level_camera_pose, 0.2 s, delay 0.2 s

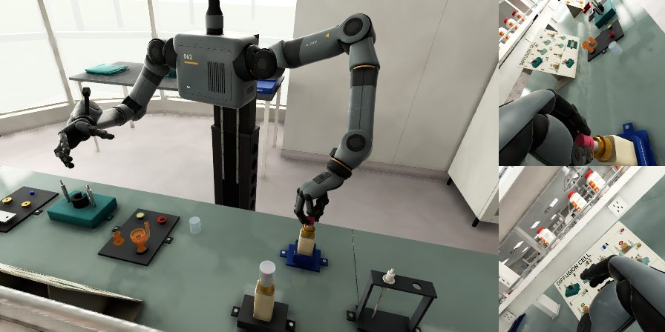R -421 363 683, 81 12 -58, -59 6 -81, 96, tips 17 -13 122, 29 106 124, 6 107 125, -18 107 121. L 179 512 580, 4 97 -22, 97 2 25, 12, tips 15 -33 123, 25 -61 124, 6 -62 124, -14 -43 56. Camera 669, 1 52 85, 100 -3 0
R395591421581512442441506419096t500500500i500500500m500500500r500500500 L545628395504597478597502525012t500500500i500500500m500500500r500500500

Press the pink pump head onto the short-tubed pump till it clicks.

R395591420581513442441506419096 L545627395504598479597502525000t506466484i499517493m500516493
